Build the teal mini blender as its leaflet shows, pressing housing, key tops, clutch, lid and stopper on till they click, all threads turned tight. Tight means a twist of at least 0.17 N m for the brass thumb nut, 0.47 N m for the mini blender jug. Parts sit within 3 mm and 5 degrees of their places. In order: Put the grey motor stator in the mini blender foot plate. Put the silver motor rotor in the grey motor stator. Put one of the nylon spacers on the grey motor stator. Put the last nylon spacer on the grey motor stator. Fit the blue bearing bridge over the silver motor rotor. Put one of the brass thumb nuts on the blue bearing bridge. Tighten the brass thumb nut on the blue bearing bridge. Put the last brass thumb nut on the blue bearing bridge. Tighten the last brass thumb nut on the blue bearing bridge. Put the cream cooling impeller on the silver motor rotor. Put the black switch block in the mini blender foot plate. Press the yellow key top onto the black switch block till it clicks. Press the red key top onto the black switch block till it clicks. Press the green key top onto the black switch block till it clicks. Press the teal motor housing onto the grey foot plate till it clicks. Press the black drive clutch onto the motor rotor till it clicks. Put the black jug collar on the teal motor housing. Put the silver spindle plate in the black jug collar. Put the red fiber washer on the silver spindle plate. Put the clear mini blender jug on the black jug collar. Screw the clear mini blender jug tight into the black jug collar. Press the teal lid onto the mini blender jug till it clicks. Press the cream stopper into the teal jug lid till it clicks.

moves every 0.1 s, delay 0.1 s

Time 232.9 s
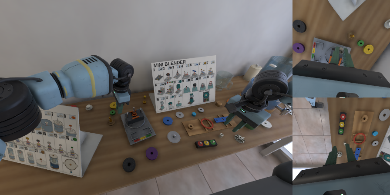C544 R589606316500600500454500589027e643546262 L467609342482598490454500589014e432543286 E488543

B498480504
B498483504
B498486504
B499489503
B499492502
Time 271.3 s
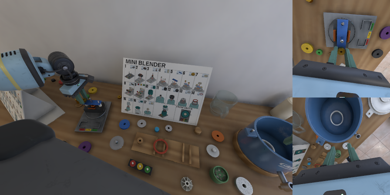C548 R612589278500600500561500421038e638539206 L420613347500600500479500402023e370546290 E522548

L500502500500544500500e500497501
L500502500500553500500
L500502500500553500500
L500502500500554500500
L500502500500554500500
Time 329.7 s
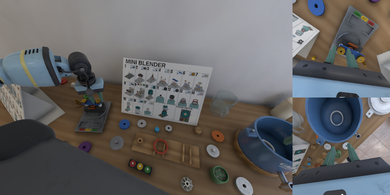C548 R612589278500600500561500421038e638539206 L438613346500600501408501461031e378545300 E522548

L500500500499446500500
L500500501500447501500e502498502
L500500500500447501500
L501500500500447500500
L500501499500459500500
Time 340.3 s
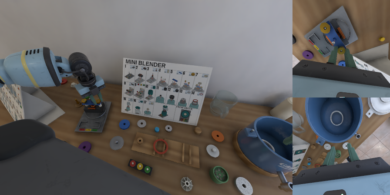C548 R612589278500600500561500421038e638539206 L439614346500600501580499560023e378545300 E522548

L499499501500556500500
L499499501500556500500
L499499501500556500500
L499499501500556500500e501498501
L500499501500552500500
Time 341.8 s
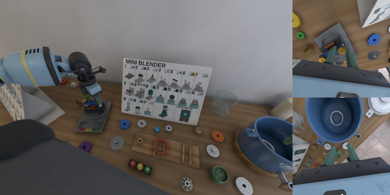C548 R612589278500600500561500421038e638539206 L438614347500600500572500430032e378544300 E522548

L500500500500459501500
L500500500500449500500e501498501
L500500500500447500500
L500500500500447500500
L500500500500447500500
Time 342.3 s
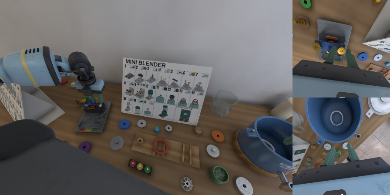C548 R612589278500600500561500421038e638539206 L438613346500600500599500511032e379544300 E522548

L500500500500447500500
L500500500500447500500e500498500
L500500500500447500500
L500500500500446500500
L500501500500447500500
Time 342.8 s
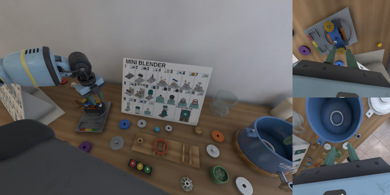C548 R612589278500600500561500421038e638539206 L438613347500600501555499584032e378544300 E522548

L500500500500447500500
L500500500500447500500e501498501
L500500500500446501500
L500499500500447500500
L500500500500447500500
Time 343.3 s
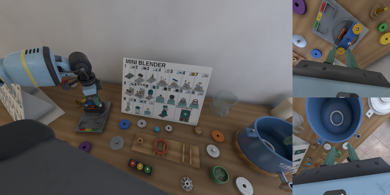C548 R612589278500600500561500421038e638539206 L438613346500600501452499587032e378545300 E522548

L500500500500447500500
L500500500500447500500
L500500500500447500500e500498500
L500500500500447500500
L500500500500447500500
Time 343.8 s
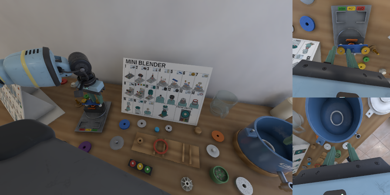C548 R612589279500600501561500421038e638539206 L438614347500600501402500518032e378545300 E522548

L500501500499447500500
L500500500500447500500e501499501
L500500500500450500500
L500499500500468500500
hold
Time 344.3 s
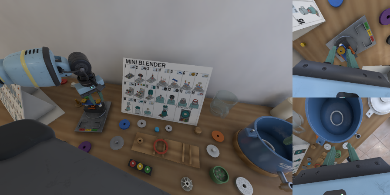C548 R612589278500600500561500421038e638539206 L438613347501600501427501432032e378545300 E522548

hold
L500500500500500500493
hold
L500500500500500500493
hold
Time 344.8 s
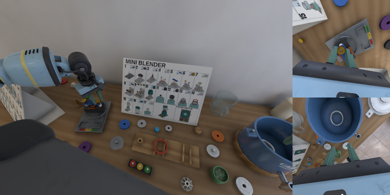C548 R612589278500600500561500421038e638539206 L438613346500600501430501429024e378545300 E522548

L500500500500504500493
L500500500500521500500
L500500500500540500500
L500500499500550500500
L500500499500552500500e501497501
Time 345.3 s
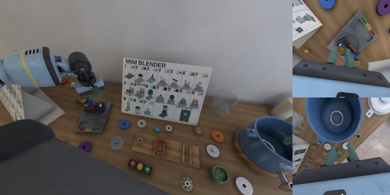C548 R612589278500600500561500421038e638539206 L438613347500600500404500471024e378545300 E522548

L500500499500551500500
L499500499500551500500
L499500499500552500500
L499500499500551500500
L499500499500551500500e500498500
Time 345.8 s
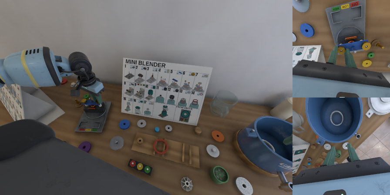C548 R612589278500600500561500421038e638539206 L438614346500600500415500553024e378545300 E522548

L499500500500552500500
L499500500500552500500
L499500500500551500500
L499500500500551500500
L499500500500551500500e501497501
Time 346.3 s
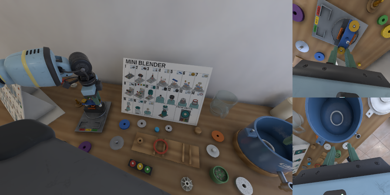C548 R612589278500600500561500421038e638539206 L439614346500600501503499600024e378545300 E522548

L499500500500552500500
L499500500500552500500
L499500500500551500500
L499500500500551500500
L499500500500552500500e501497501
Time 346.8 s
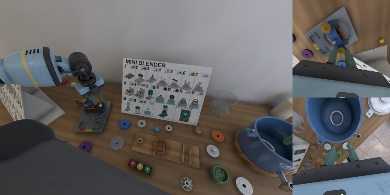C548 R612589278500600500561500421038e638539206 L438614347500600501583500556023e379545300 E522548

L500500500500549500500
L500500499500532500500
hold
hold
hold
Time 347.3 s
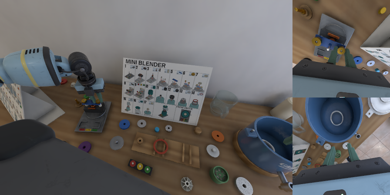C548 R612589278500600500561500421038e638539206 L438614346500600501599500514023e378544300 E522548

L499500500500501500510
L499500500500501500509
hold
hold
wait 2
L500492500
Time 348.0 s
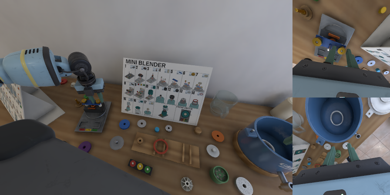C548 R612589278500600500561500421038e638539206 L438614346500600501599500513032e378544300 E522548

L501482500500500500524
L502474499
L504471496500499500500
L515479486499496500500
L528489477500494500500
